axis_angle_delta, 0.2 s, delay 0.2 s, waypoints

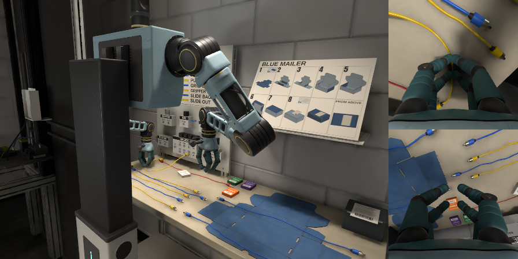R 302 -103 156, 0 0 -100, 30 96 0, 15, tips 19 -16 131, 19 15 131, -19 16 131, -19 -15 131. L 376 414 18, -7 -3 -100, -43 90 0, 0, tips 18 4 132, 19 -7 133, -19 -8 133, -19 4 133. Base. Camera -462 -684 520, 74 64 -21, 66 -75 2

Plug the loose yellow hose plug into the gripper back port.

right position: 0.0 0.0 0.0; gripper: 1.5; thumb: 0.0 0.0 0.0; index: 0.0 -0.1 0.0; middle: 0.0 0.1 0.0; ring: 0.0 -0.1 0.0
left position: -4.5 -3.9 -0.4; rotation: -0.07 0.08 0.99 9.2; gripper: 0.0; thumb: 0.0 -1.2 -0.6; index: 0.0 2.0 -1.0; middle: 0.0 1.6 -0.8; ring: 0.0 -1.7 -0.9
base: 0.0 0.0 0.0
